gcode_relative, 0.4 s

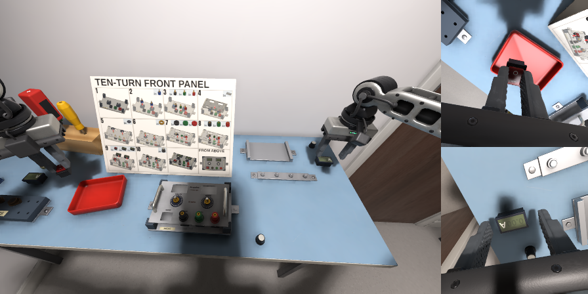R 477 -349 74, -1 1 -100, 15 99 0, 60. L 378 401 141, 0 1 -100, 50 -86 -1, 17. Base. Head 0 46. Camera 121 0 469, 70 0 -72, 0 -100 0

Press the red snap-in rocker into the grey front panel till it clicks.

T1 G91 G1 X23.0 Y-5.7 Z-23.6 A-0.1 B0.0 C5.5 S59.6
T2 G91 G1 X-30.7 Y-94.2 Z1.1 A-0.1 B-0.2 C-35.8 S0.0
